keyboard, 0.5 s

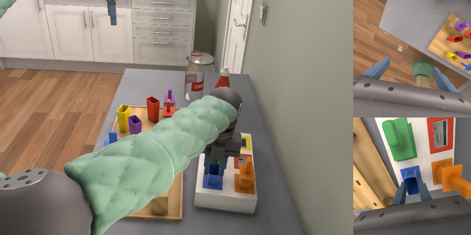R 125 594 632, 0 100 0, 99 0 -13, 30. L -230 359 1199, 0 100 0, 25 0 -97, 110. Camera 690, 2 56 83, 100 -4 0

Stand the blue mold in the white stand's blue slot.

R> d1 f1 w1 z14 L> d1
